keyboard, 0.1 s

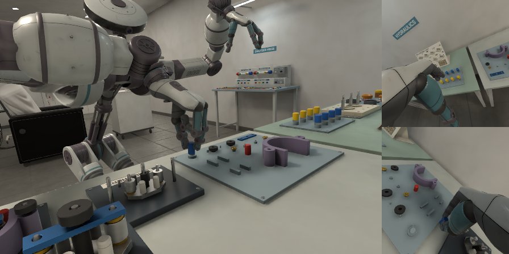R -12 170 554, 1 100 0, 82 -1 -57, 3, tips 21 41 153, 24 73 155, 9 56 79. L 248 -106 1103, 0 100 0, -83 0 55, 119, tips 22 14 152, 30 -130 154, 6 -130 154. Camera 241, -2 23 97, 100 7 0

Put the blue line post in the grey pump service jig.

R> a24 s13 e3 x3
